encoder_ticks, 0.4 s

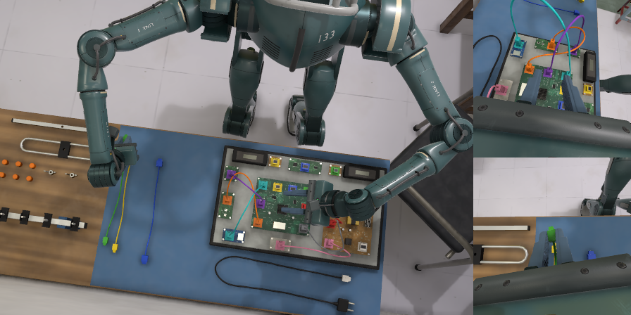R joints 107 56 -127 75 -69 107 1, 386 -439 107, -61 -5 -79, -19 98 9, 13. L joints 79 40 -79 91 116 -58 130, 501 38 159, -1 -75 -66, -100 1 0, 34. Torso joints 315. Base. Camera 666 -87 1420, -21 -2 -98, -14 99 1
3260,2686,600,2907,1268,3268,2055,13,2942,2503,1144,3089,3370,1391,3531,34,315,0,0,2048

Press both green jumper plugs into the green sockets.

3346,2678,664,2979,1249,3308,1957,0,2942,2503,1144,3089,3370,1392,3531,34,315,0,0,2048
